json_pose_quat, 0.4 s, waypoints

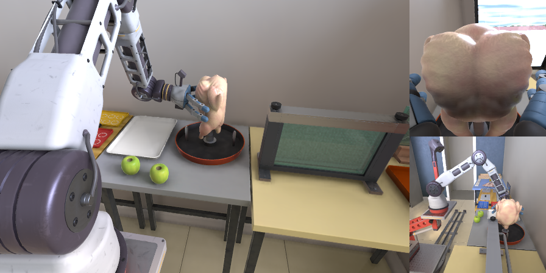R 854 -164 182, 0 -99 -14, -100 0 0, 126, tips 18 -100 128, 18 101 129, -18 98 131, -18 -101 129. Base. Camera 116 -235 520, 83 11 -55, 15 -99 3
{"arm": {"position": [0.854, -0.164, 0.182], "rotation": [0.465, 0.532, -0.533, 0.466], "gripper": 0.126, "thumb": [0.018, -0.100, 0.128], "index": [0.018, 0.101, 0.129], "middle": [-0.018, 0.098, 0.131], "ring": [-0.018, -0.101, 0.129]}, "base": [0.000, 0.000, 0.000]}

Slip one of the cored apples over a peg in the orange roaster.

{"arm": {"position": [0.852, -0.115, 0.188], "thumb": [0.018, -0.089, 0.137], "index": [0.018, 0.088, 0.137], "middle": [-0.018, 0.087, 0.139], "ring": [-0.018, -0.089, 0.138]}}
